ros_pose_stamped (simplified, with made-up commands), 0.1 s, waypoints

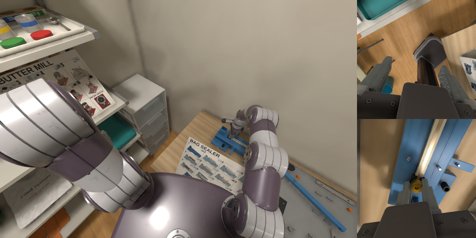R 557 -245 92, -1 0 -100, -100 -5 1, 22. L 173 411 391, 0 1 -100, 48 -88 0, 94. Base. Camera 15 17 905, 59 13 -80, 22 -97 0
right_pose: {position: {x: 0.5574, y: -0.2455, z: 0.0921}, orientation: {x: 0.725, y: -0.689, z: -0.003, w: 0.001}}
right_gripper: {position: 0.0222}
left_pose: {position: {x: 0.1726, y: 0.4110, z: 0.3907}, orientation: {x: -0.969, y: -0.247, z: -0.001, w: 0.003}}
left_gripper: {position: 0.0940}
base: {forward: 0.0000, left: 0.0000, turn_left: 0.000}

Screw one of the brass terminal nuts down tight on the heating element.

right_pose: {position: {x: 0.5585, y: -0.2457, z: 0.0930}, orientation: {x: 0.621, y: -0.784, z: -0.001, w: 0.001}}
right_gripper: {position: 0.0002}
left_pose: {position: {x: 0.1725, y: 0.4112, z: 0.3906}, orientation: {x: -0.969, y: -0.247, z: -0.003, w: 0.004}}
base: {forward: 0.0002, left: 0.0006, turn_left: 0.000}
